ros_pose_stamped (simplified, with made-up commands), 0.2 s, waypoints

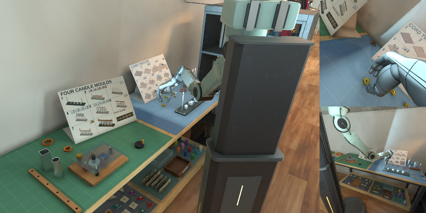R 721 239 56, 0 0 -100, 42 91 0, 34, tips 19 29 149, 31 82 150, 8 83 150, -13 48 80. Base. Camera -801 357 821, 88 -5 -47, -4 -100 3
pose: {position: {x: 0.7209, y: 0.2387, z: 0.0559}, orientation: {x: 0.212, y: 0.977, z: 0.001, w: 0.001}}
gripper: {position: 0.0338}
thumb: {thumb_x: 0.0191, thumb_y: 0.0294, thumb_z: 0.1490}
index: {index_x: 0.0311, index_y: 0.0821, index_z: 0.1497}
middle: {middle_x: 0.0080, middle_y: 0.0826, middle_z: 0.1497}
ring: {ring_x: -0.0134, ring_y: 0.0485, ring_z: 0.0798}
base: {forward: 0.0000, left: 0.0000, turn_left: 0.000}

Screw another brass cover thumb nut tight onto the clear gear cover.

pose: {position: {x: 0.7217, y: 0.2419, z: 0.0408}, orientation: {x: 0.212, y: 0.977, z: 0.001, w: 0.000}}
gripper: {position: 0.0345}
thumb: {thumb_x: 0.0192, thumb_y: 0.0293, thumb_z: 0.1491}
index: {index_x: 0.0311, index_y: 0.0822, index_z: 0.1496}
middle: {middle_x: 0.0079, middle_y: 0.0832, middle_z: 0.1497}
ring: {ring_x: -0.0134, ring_y: 0.0484, ring_z: 0.0796}
base: {forward: 0.0000, left: 0.0000, turn_left: 0.001}
